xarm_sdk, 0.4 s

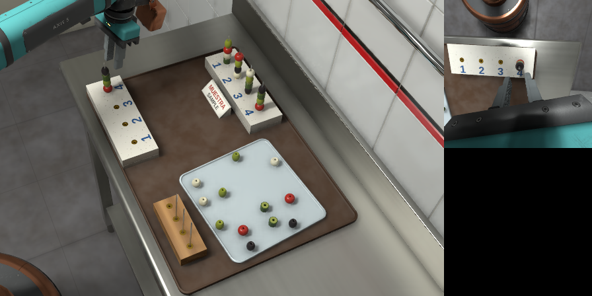R 646 84 140, -21 0 -98, 0 100 0, 27. Camera 109 -810 1132, 44 42 -79, 74 -67 5
arm.set_servo_cartesian([645.9, 84.5, 140.2, -180.0, -12.1, 179.9])
arm.set_gripper_position(208)

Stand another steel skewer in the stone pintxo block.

arm.set_servo_cartesian([629.1, -15.2, 164.5, -180.0, -12.1, 179.9])
